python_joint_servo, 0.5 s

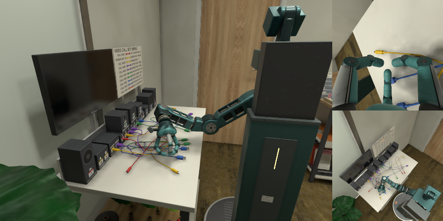R joints -101 48 66 82 -108 110, -199 440 46, -53 -24 -81, 73 35 -58, 21, tips 0 -18 137, 17 10 136, -16 9 136. Torso joints 487. Base. Camera -899 275 535, 91 23 -35, 24 -97 -1
arm.servo_j([-1.769, 0.838, 1.146, 1.431, -1.886, 1.920])
arm.gripper.move(0.021)
arm.move_thumb(0.000, -0.018, 0.137)
arm.move_index(0.017, 0.010, 0.136)
arm.move_middle(-0.016, 0.009, 0.136)
torso.move(0.487)
base.move(0.000, 0.000, 0.000)

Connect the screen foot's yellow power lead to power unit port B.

arm.servo_j([-1.841, 0.924, 0.932, 1.410, -1.944, 1.780])
arm.move_thumb(0.000, -0.019, 0.137)
arm.move_index(0.017, 0.009, 0.136)
arm.move_middle(-0.017, 0.010, 0.136)
base.move(0.000, 0.000, -0.001)
